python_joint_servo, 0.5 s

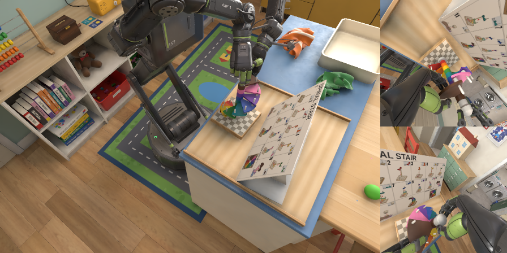R joints 137 -9 -120 97 110 -81 133, 418 36 1039, 1 1 -100, 71 -70 0, 24, tips 13 27 124, 24 66 125, 6 65 125, -10 42 56, -22 42 51. L joints 106 66 -123 124 130 -29 124, 392 91 985, 14 -99 0, 0 0 100, 29, tips 15 -25 125, 24 -69 126, 6 -69 125, -10 -40 66, -21 -39 60. Torso joints 393. Base. Camera 786 -518 1713, -43 33 -84, 67 74 -6
right.servo_j([2.392, -0.156, -2.100, 1.689, 1.916, -1.407, 2.323])
right.gripper.move(0.024)
right.move_thumb(0.013, 0.027, 0.124)
right.move_index(0.024, 0.066, 0.125)
right.move_middle(0.006, 0.065, 0.125)
right.move_ring(-0.010, 0.042, 0.056)
right.move_little(-0.022, 0.042, 0.051)
left.servo_j([1.857, 1.149, -2.142, 2.166, 2.268, -0.504, 2.158])
left.gripper.move(0.029)
left.move_thumb(0.015, -0.025, 0.125)
left.move_index(0.024, -0.069, 0.126)
left.move_middle(0.006, -0.069, 0.125)
left.move_ring(-0.010, -0.040, 0.066)
left.move_little(-0.021, -0.039, 0.060)
torso.move(0.393)
base.move(0.000, 0.000, 0.000)

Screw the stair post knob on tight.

right.servo_j([2.028, -0.216, -1.915, 1.188, 2.077, -2.004, 3.010])
right.gripper.move(0.009)
right.move_thumb(0.017, 0.042, 0.120)
right.move_index(0.023, 0.060, 0.123)
right.move_middle(0.006, 0.058, 0.122)
right.move_ring(-0.011, 0.043, 0.056)
right.move_little(-0.021, 0.041, 0.051)
left.servo_j([1.857, 1.148, -2.144, 2.168, 2.266, -0.501, 2.160])
left.move_ring(-0.010, -0.040, 0.067)
left.move_little(-0.020, -0.039, 0.060)
torso.move(0.394)
